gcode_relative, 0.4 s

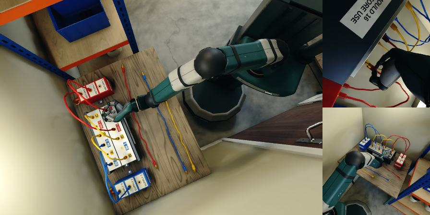R 548 -565 151, 11 -99 -2, 98 11 15, 1, tips 19 35 107, 18 57 109, 7 44 63. Base. Camera 522 -269 1032, -11 -6 -99, -42 91 -1

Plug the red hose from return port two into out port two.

G91 G1 X0.4 Y1.1 Z-4.7 A-1.8 B2.6 C-0.1 S0.0
